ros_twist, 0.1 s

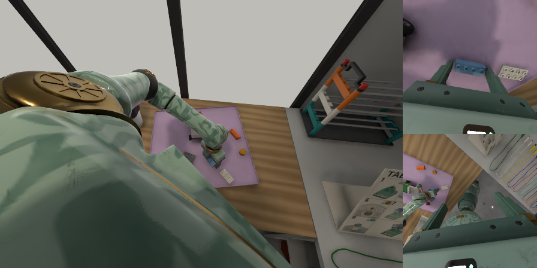R 391 -130 521, 0 0 -100, 0 -100 0, 110. L 327 238 22, 0 0 -100, -11 -99 0, 75. Base. Head 47 56. Camera 88 52 685, 38 41 -83, 73 -68 0

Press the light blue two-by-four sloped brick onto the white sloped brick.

right_twist: {linear: {x: 0.000, y: 0.000, z: 0.000}, angular: {x: 0.00, y: 0.00, z: 0.00}}
right_gripper: {position: 0.110}
left_twist: {linear: {x: 0.000, y: 0.000, z: 0.000}, angular: {x: 0.00, y: 0.00, z: 0.00}}
left_gripper: {position: 0.051}
cmd_vel: {linear: {x: 0.000, y: 0.000}, angular: {z: 0.00}}
head: {pan: 0.00, tilt: 0.00}
